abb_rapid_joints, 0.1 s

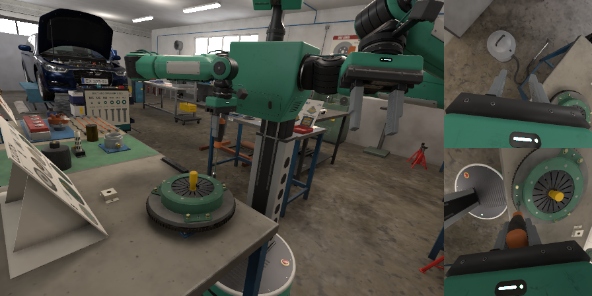R joints 85 16 -88 122 -95 93 15, 382 21 247, 1 0 -100, 100 1 1, 29. L joints 65 81 -45 126 71 -97 -116, 502 456 384, 43 21 -88, 42 -91 0, 45. Torso joints 731. Base. Camera 948 489 445, -74 -59 -33, -64 76 9
T_ROB_R: MoveAbsJ [84.6,16.2,-87.7,122.2,-94.6,93.4,15.2], vmax, fine, tool0;
T_ROB_R: g_MoveTo 29.1;
T_ROB_L: MoveAbsJ [64.8,81.2,-45.5,126.0,71.4,-96.6,-116.2], vmax, fine, tool0;
T_ROB_L: g_MoveTo 45.1;
Set_torso [731.3];
Set_base [0.0,0.0,0.0];

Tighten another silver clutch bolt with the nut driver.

T_ROB_R: MoveAbsJ [85.3,16.1,-88.2,122.0,-93.9,93.2,-10.9], vmax, fine, tool0;
T_ROB_R: g_MoveTo 0.3;
Set_base [-0.1,-0.2,0.0];
